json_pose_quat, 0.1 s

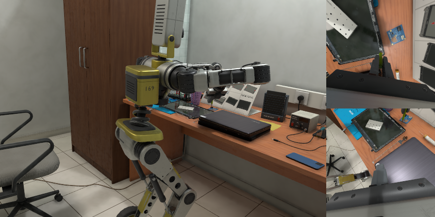R 383 26 910, 13 62 -77, 98 -21 -1, 0. L 584 239 858, -1 2 -100, 97 -24 -1, 10. Base. Camera -632 -1185 1320, 48 83 -29, 87 -49 4
{"right": {"position": [0.383, 0.026, 0.910], "rotation": [0.217, -0.734, -0.589, -0.259], "gripper": 0.000}, "left": {"position": [0.584, 0.239, 0.858], "rotation": [0.011, -0.787, -0.617, -0.004], "gripper": 0.010}, "base": [0.000, 0.000, 0.000]}

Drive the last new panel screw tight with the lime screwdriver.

{"right": {"position": [0.384, 0.026, 0.910]}, "left": {"position": [0.584, 0.239, 0.855], "rotation": [0.016, -0.913, -0.409, -0.001], "gripper": 0.000}}
